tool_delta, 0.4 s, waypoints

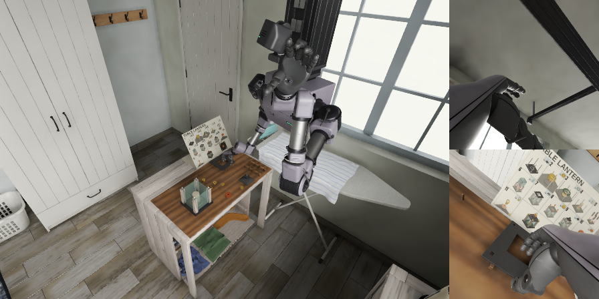R 27 1261 1489, -1 100 1, -73 -1 68, 54, tips 15 12 124, 24 81 125, 5 81 125, -11 40 66, -27 38 59. L 128 195 563, -45 -25 -86, -40 91 -6, 96, tips 15 12 123, 26 -105 124, 5 -106 125, -16 -106 122, -40 -102 103. Base. Camera 1322, 0 61 79, 100 0 0

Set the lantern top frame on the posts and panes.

R501500528501499501500t500499500i500499500m500499500r500500499l500500500 L500500500 B500500500
